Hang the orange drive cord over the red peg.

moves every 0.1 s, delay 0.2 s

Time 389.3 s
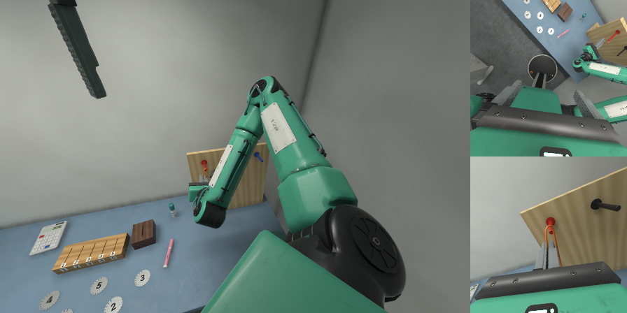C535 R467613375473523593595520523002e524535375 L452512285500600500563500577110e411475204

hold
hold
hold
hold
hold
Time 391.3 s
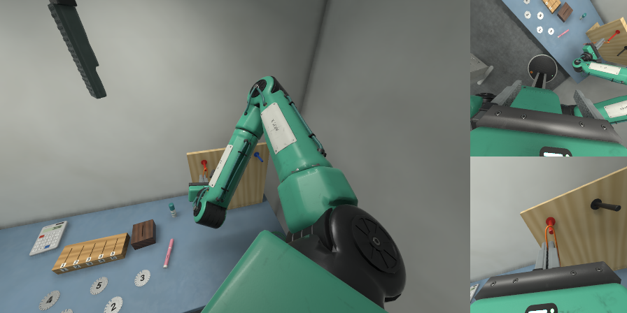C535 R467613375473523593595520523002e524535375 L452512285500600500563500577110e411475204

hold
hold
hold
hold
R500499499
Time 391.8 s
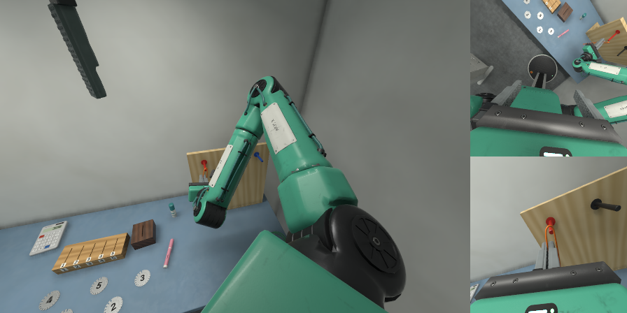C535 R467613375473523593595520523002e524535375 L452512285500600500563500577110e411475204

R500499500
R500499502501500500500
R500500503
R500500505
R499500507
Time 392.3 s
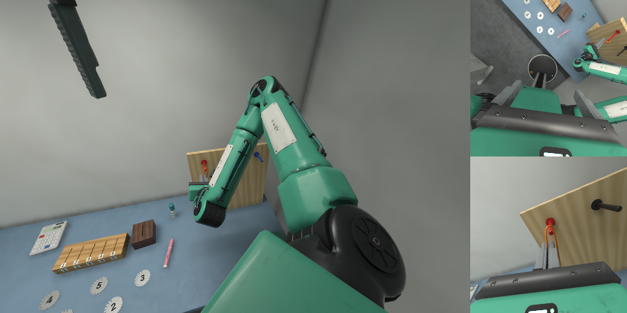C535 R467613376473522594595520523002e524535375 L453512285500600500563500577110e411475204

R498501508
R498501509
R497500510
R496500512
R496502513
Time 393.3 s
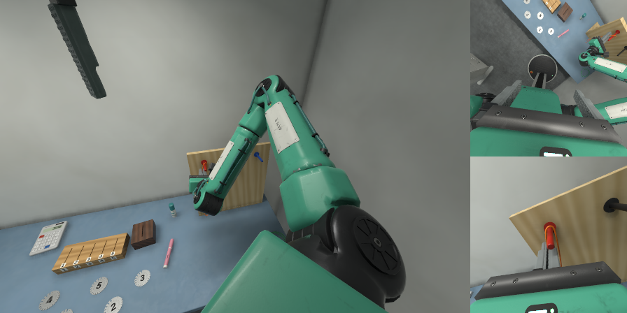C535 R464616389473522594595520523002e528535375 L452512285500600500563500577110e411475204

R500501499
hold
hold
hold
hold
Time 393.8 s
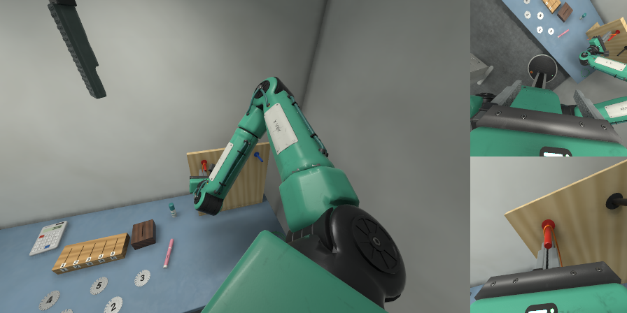C535 R463618390472522594595520523002e527536375 L453512285500600500563500577110e411475203

hold
hold
hold
hold
hold
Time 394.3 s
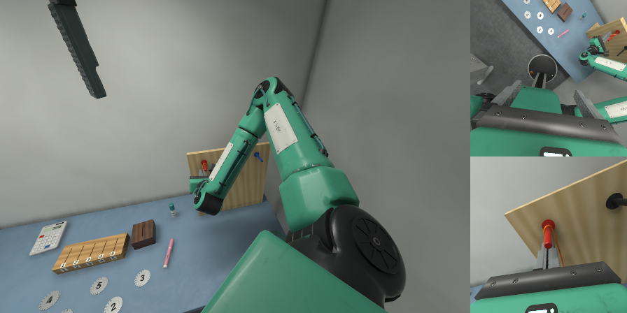C535 R463618390472522594595520523002e527536375 L452512285500600500563500577110e411475203

hold
hold
hold
hold
hold
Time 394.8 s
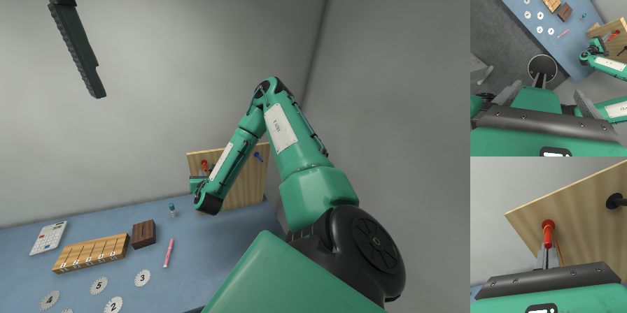C535 R463618390472522594595520523002e527536375 L453512285500600500563500577110e411475203

hold
hold
hold
hold
hold
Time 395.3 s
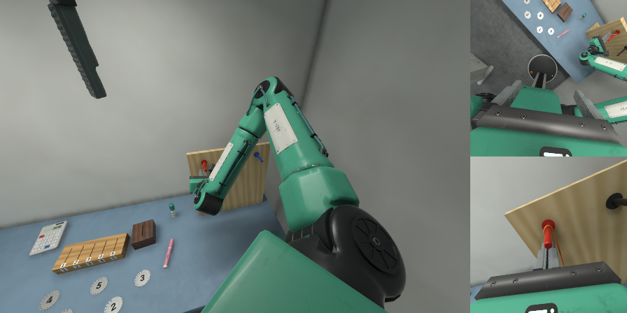C535 R463618390472522594595520523002e527536375 L453512285500600500563500577110e411475203

hold
hold
hold
hold
hold
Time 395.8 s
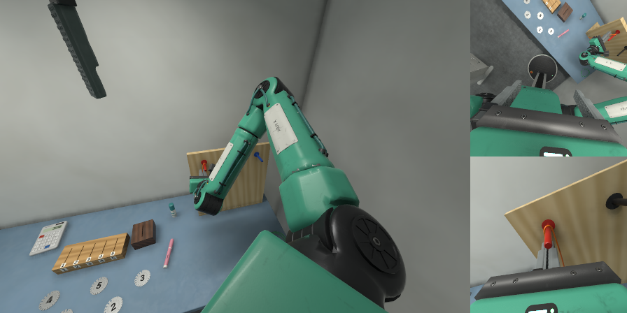C535 R463618390472522594595520523002e527536375 L453512285500600500563500577110e411475203

hold
hold
hold
hold
hold
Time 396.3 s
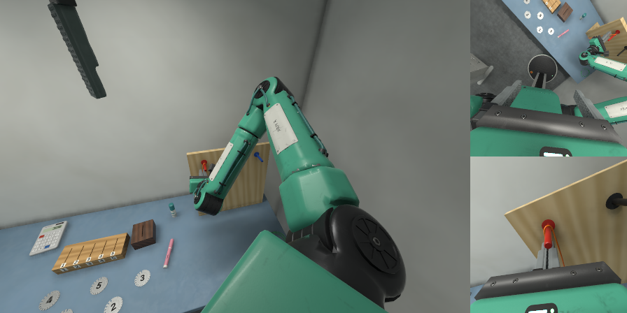C535 R463618390472522594595520523002e527536375 L453512285500600500563500577110e411475203

hold
hold
hold
hold
hold
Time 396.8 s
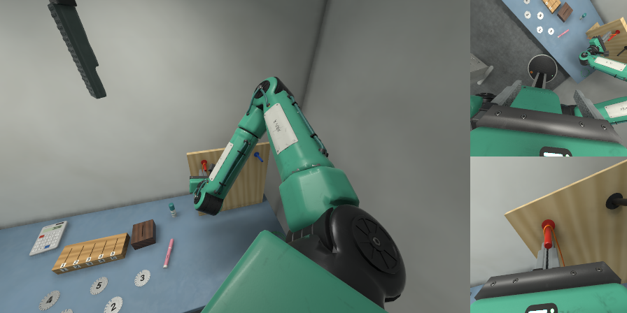C535 R463618390472522594595520523002e527536375 L453512285500600500563500577110e411475203

hold
hold
hold
hold
hold
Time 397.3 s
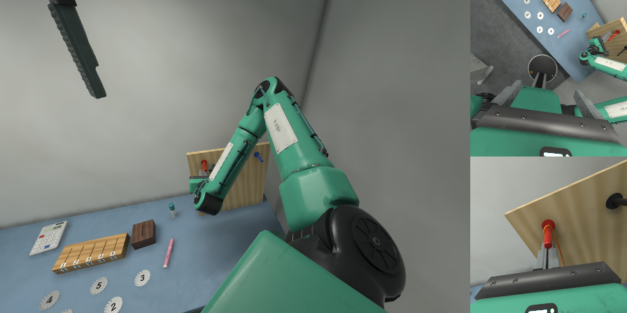C535 R463618390472522594595520523002e527536375 L453512285500600500563500577110e411475203

R500499498500500500512
hold
hold
hold
hold
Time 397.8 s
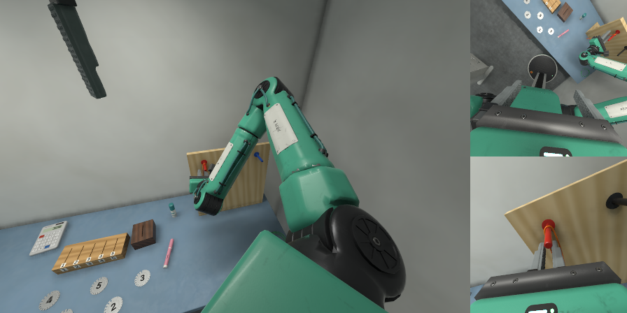C535 R463618390472522594595520523014e527536375 L452512285500600500563500577110e411475203

hold
R499498498
R499498497
R500497495
R502497490
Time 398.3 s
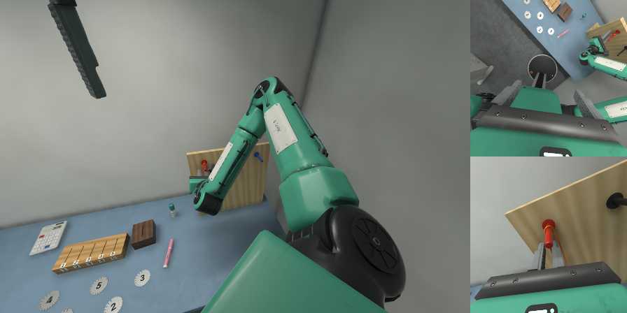C535 R463618389472522594595520523014e527536375 L452512285500600500563500577110e411475203

R504495484
R507494475
R510492468499501499500e488498498
R511491461497501499500e483495496
R512490457496502499500e479494495
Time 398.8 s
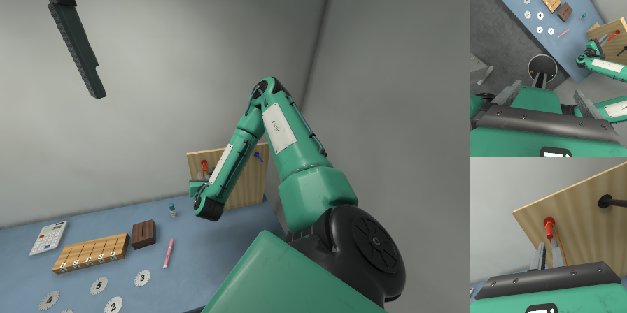C535 R465616381473523593595520523014e526536375 L453512285500600500563500577110e411475203

R511491462497502499500e478495495
R508493473497502499500e483496495
R505496485e490498497
hold
hold
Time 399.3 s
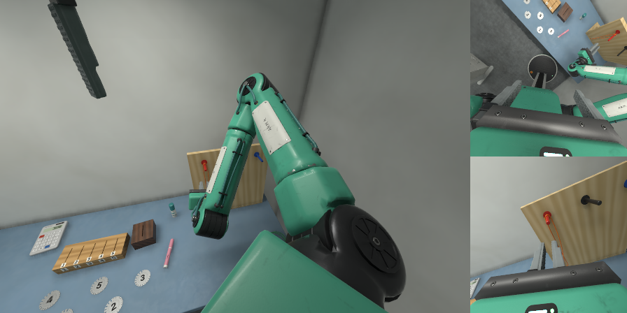C535 R470612364476529593596520519014e517533373 L453512285500600500563500577110e411475204

hold
R500499498
hold
hold
hold
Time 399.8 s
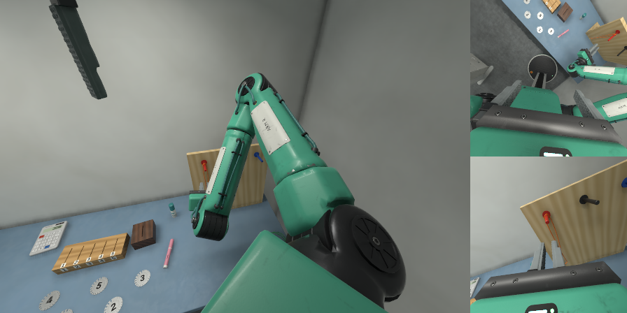C535 R471612364476529593596520519014e515533373 L453512285500600500563500577110e411475204

hold
hold
hold
hold
hold
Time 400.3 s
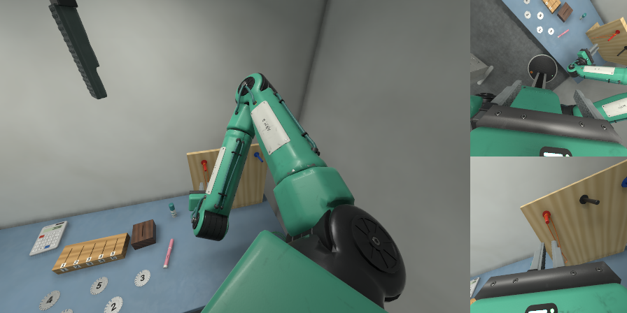C535 R471613364476529593596520519014e515533373 L453512285500600500563500577110e411475204

hold
hold
hold
hold
hold
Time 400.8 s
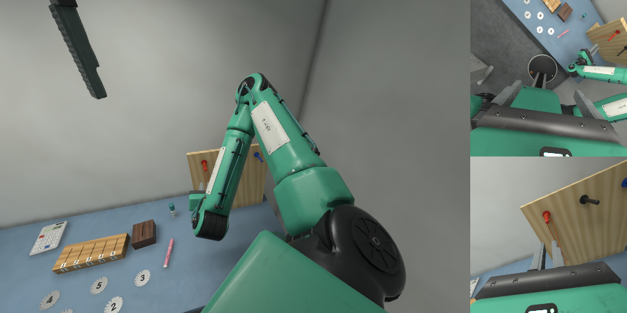C535 R471612364476529593596520519014e515533373 L453512285500600500563500577110e411475204

hold
hold
hold
hold
hold
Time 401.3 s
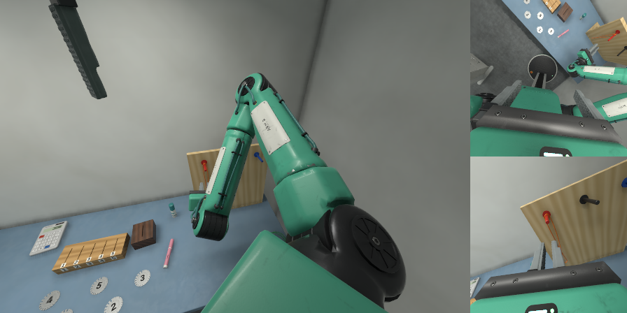C535 R471612364476529593596520519014e515533373 L453512285500600500563500577110e411475204

done
